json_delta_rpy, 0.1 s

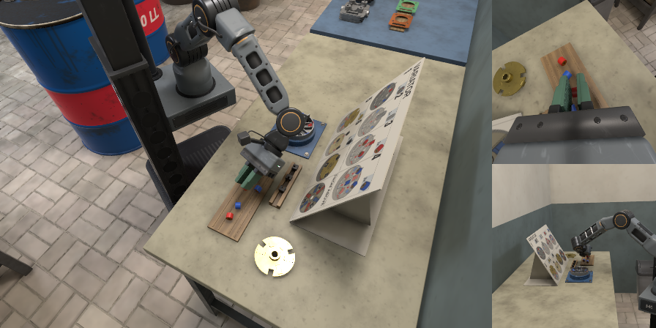R -52 -559 66, -82 -13 -56, -16 99 0, 13. Base. Camera -248 -947 706, 28 54 -79, 85 -53 -5

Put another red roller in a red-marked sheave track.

{"arm": {"position": {"x": 9.0, "y": 5.1, "z": 8.2}, "rotation": {"roll": 0.1, "pitch": -0.1, "yaw": 2.8}, "grip": 0.00}}
